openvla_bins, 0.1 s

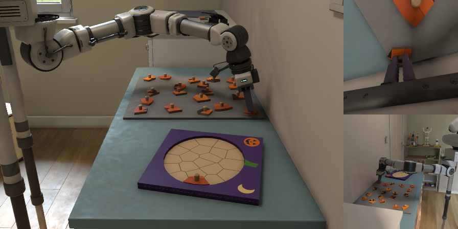R 248 -25 1139, 29 90 34, 11 -39 92, 10. Base. Camera 1229, -1 -92 -38

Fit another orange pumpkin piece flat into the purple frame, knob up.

127 124 124 128 121 125 0 128 128 128
